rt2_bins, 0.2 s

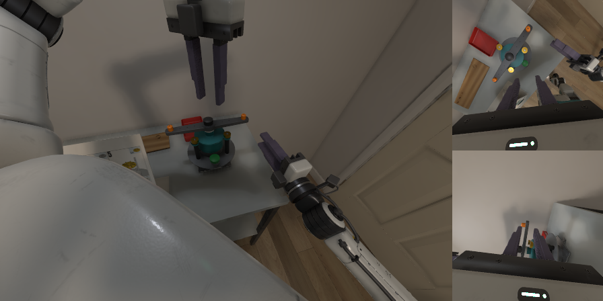R 491 145 1021, 58 81 0, 0 0 -100, 32. L 388 268 1185, 1 1 -100, 8 -100 -1, 44. Base. Head 35 48. Camera 134 45 1363, 55 38 -74, 57 -82 0

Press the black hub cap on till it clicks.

0 128 128 128 128 128 128 191 126 126 129 128 128 128 168 128 128 128 128 128
